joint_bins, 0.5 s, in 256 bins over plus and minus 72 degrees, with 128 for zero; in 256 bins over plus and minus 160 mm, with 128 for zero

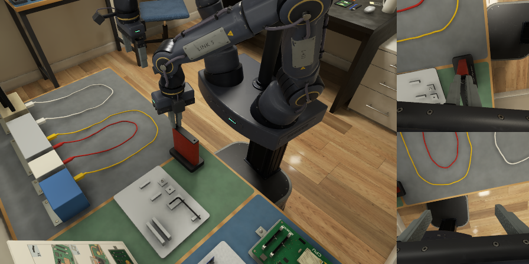R joints -3 9 10 103 -22 74 21, 394 -208 237, 0 0 -100, 0 -100 0, 110. L joints -19 31 12 105 -28 58 -50, 404 50 136, 0 0 -100, -99 14 0, 7. Torso joints 501. Base. Camera 671 565 699, -39 -57 -72, -82 57 -1

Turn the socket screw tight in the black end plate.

128 128 128 128 128 128 128 255 146 132 152 128 115 134 25 0 128 128 128 128
